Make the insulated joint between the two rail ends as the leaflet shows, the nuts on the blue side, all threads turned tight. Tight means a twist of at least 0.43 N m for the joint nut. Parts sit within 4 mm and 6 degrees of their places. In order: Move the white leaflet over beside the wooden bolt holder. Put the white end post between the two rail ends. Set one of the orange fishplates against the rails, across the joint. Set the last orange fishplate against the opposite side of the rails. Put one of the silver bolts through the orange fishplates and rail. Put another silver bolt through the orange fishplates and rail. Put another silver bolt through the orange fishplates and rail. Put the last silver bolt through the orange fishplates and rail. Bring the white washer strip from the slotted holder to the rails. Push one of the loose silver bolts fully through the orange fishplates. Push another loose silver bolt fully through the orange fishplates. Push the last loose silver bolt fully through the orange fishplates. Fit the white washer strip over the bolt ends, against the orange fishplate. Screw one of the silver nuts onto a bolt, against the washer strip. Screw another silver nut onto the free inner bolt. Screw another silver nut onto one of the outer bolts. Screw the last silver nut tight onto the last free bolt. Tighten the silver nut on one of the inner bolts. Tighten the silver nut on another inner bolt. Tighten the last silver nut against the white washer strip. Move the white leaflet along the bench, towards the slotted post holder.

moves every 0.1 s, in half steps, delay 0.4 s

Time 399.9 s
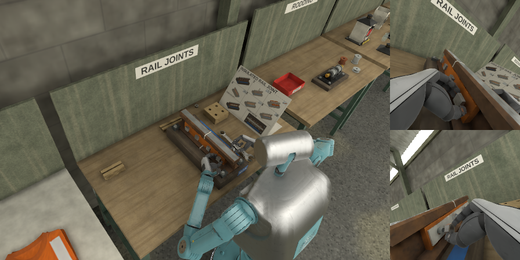C547 R578803499420532449440466572009t515530624i515563626m507545562e701788497 L554803479572534560564500423033t514478624i523431625m507430625e520820367

Li501500501
hold
L496500495t500505500i500495500m500495500
L478500479t500510500i500488500m500489500
L459498472t500515500i500485500m500484500
L452498482500498503500t500515500i500488500m500485500
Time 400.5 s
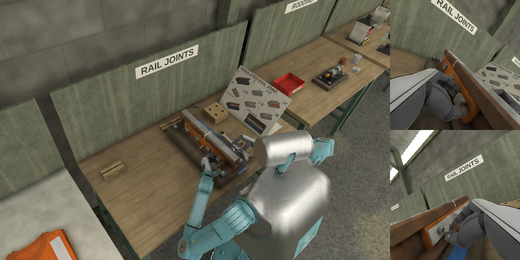C547 R578803498420532449440466572009t515530624i515563626m507545562e701788497 L554803479572534561564500423035t515478624i524426626m507429625e520820367

L459498500500496503500
L466500515500496500500i500498500
L471504524500496500500
L475506523499496498500
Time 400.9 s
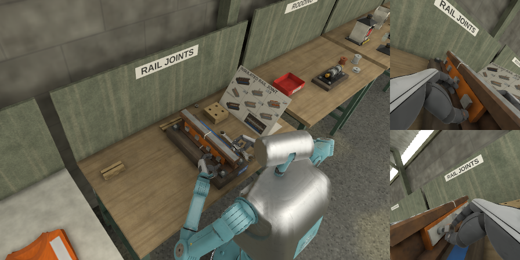C547 R578803498420532449440466572009t515530624i515563626m507545562e701788497 L548803475572534561564500423059t515489625i524413626m507416626e516817362

L484506521499496498500
L501504520
L515502519
L520500518
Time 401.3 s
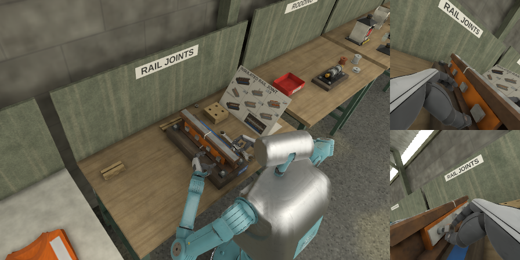C547 R578803499420532449440466572009t515530624i515563626m507545562e701788497 L541803478570534563566501425072t515496624i524410626m507410626e512814362

L520500518
L520500518
L517500514
hold
